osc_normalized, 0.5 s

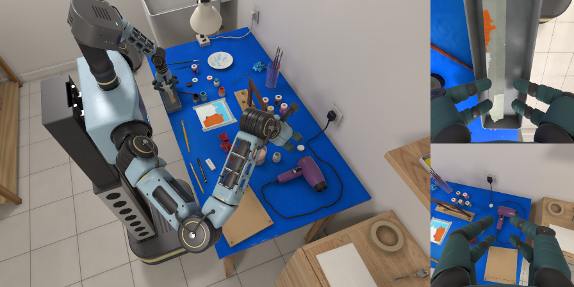R 519 -298 441, 62 17 -77, 26 -96 -1, 24, tips 19 -20 131, 19 20 131, -19 20 131, -19 -20 131. L 253 468 23, 0 0 -100, -100 0 0, 28, tips 19 22 109, 19 -22 109, -19 -22 109, -19 22 109. Base. Camera 161 -730 1185, 15 54 -83, 94 -34 -5

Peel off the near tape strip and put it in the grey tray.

[0.000, 0.000, 0.000, 0.000, 0.000, 0.000, 0.57, 0.000, 0.000, 0.000, 0.000, 0.000, 0.000, 0.000, 0.000, 0.000, 0.000, 0.000, 0.000, -0.002, 0.003, 0.016, 0.000, 0.000, 0.000, 0.34, 0.000, 0.028, 0.010, 0.000, -0.036, 0.013, 0.000, -0.030, 0.019, 0.000, 0.028, 0.011, 0.000, 0.000, 0.000]
